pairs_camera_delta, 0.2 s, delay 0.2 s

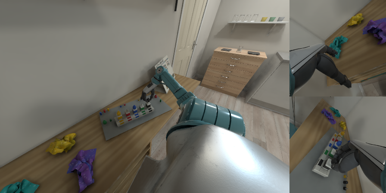R 26 23 731, 1 79 62, -92 24 -30, 19, tips 15 29 124, 24 62 125, 7 63 125. L -352 415 209, 5 81 59, 86 26 -43, 96, tips 15 12 123, 21 -106 124, 4 -106 125. Base. Head -60 38. Camera 1370, 0 -79 -61

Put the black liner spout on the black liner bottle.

R: position x=+1 y=+10 z=+4 grip=-15 thumb thumb_x=+1 thumb_y=+8 thumb_z=-2 index index_x=-1 index_y=-4 index_z=-1 middle middle_x=+0 middle_y=-5 middle_z=-2 | L: position x=+0 y=+0 z=+0 | base forward=+0 left=+0 turn_left=+0.0
